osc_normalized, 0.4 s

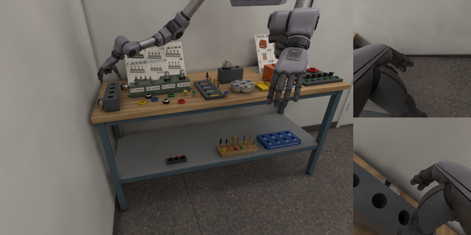R 485 -665 962, -8 -7 -99, 71 -70 0, 96, tips 15 -11 124, 26 104 125, 5 104 125, -11 40 66, -27 38 59. L 569 255 1086, 0 0 -100, -100 0 0, 96, tips 15 12 123, 26 -105 124, 5 -106 125, -16 -106 122, -40 -102 103. Base. Camera 1230 347 1357, -70 -51 -49, -57 82 -5

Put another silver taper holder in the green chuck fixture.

[0.043, -0.034, -0.183, 0.108, -0.108, -0.007, -1.00, 0.000, 0.000, 0.000, 0.000, 0.000, 0.000, 0.000, 0.000, 0.000, 0.000, 0.000, 0.000, 0.000, 0.000, 0.000, 0.000, 0.000, 0.000, 0.000, 0.000, 0.000, -1.00, 0.000, 0.000, 0.000, 0.000, 0.000, 0.000, 0.000, 0.000, 0.000, 0.000, 0.000, 0.000, 0.000, 0.000, 0.000, 0.000, 0.000, 0.000]
